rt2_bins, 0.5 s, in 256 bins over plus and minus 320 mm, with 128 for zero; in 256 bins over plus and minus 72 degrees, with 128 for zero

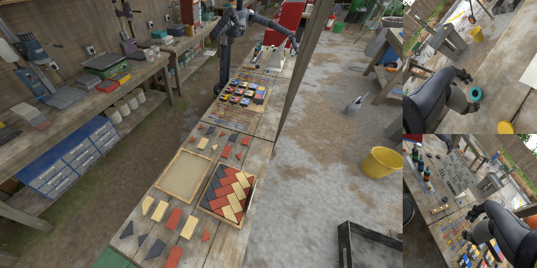R 372 -481 423, 0 1 -100, 71 71 0, 27, tips 15 26 124, 23 68 126, 7 68 125, -10 40 66, -21 39 59. L 707 375 37, 0 0 -100, -98 18 0, 55, tips 15 -12 124, 24 -82 125, 6 -82 125, -10 -40 66, -21 -39 60. Base. Camera 1362 -2132 959, -49 49 -72, 75 66 -5

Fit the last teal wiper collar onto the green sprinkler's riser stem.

0 128 128 128 128 128 128 182 128 128 128 128 128 128 128 128 128 128 128 128 128 128 128 128 128 121 128 128 128 137 128 126 128 128 130 128 128 130 128 128 128 128 128 128 128 128 128 128
